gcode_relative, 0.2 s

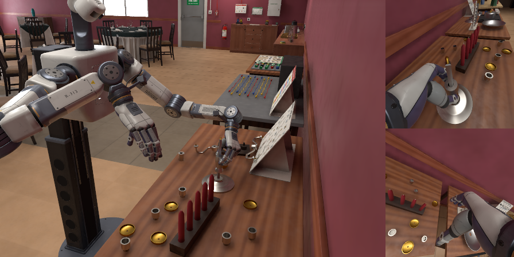R 470 -331 374, 0 0 -100, 94 -34 0, 96, tips 15 -12 123, 21 106 124, 4 106 125, -13 107 122, -28 104 102. L 602 109 124, -38 -32 -87, -64 77 0, 31, tips 15 -22 124, 24 -68 125, 7 -68 125, -10 -43 56, -22 -42 51. Base. Camera 842 -1004 769, -29 87 -40, 95 32 2

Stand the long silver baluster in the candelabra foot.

T2 G91 G1 X0.2 Y0.2 Z-21.4 A0.0 B0.0 C0.0 S16.1
